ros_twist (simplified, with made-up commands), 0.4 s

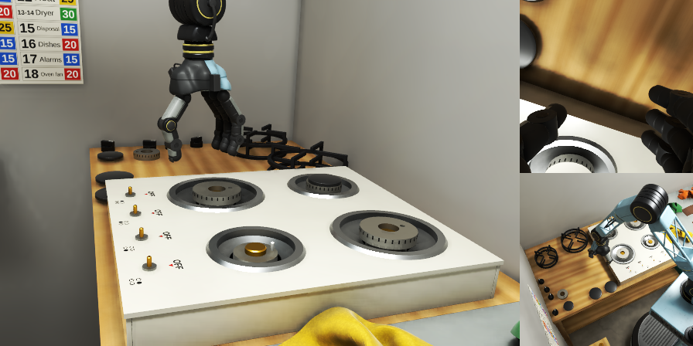R 640 112 107, 3 -1 -100, 100 -1 3, 94, tips 0 -59 176, 30 57 178, 0 58 178, -30 57 178. Camera 110 -737 365, 60 74 -30, 78 -62 4

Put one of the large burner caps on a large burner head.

twist: {linear: {x: -0.124, y: 0.194, z: -0.036}, angular: {x: 0.01, y: 0.02, z: 0.40}}
gripper: {position: 0.094}
thumb: {thumb_x: 0.000, thumb_y: 0.000, thumb_z: 0.000}
index: {index_x: 0.000, index_y: 0.000, index_z: 0.000}
middle: {middle_x: 0.000, middle_y: 0.000, middle_z: 0.000}
ring: {ring_x: 0.000, ring_y: 0.000, ring_z: 0.000}
